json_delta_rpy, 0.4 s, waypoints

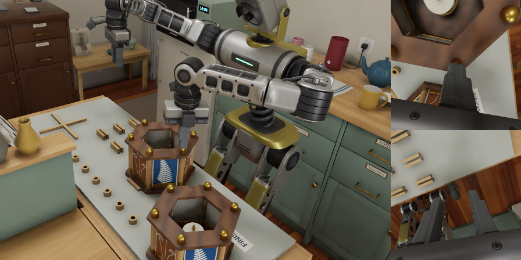R 362 -364 232, 0 0 -100, -18 -98 0, 34. L 445 106 177, 1 0 -100, -86 51 -1, 0. Base. Camera 1009 726 735, -60 -61 -52, -75 66 8

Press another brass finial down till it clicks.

{"right": {"position": {"x": 1.5, "y": 0.0, "z": -1.0}, "rotation": {"roll": 0.0, "pitch": 0.1, "yaw": 0.0}}, "left": {"position": {"x": 0.3, "y": 0.1, "z": -17.6}, "rotation": {"roll": 0.2, "pitch": 0.5, "yaw": 0.0}}, "base": {"forward": -0.1, "left": 0.0, "turn_left": 0.0}}
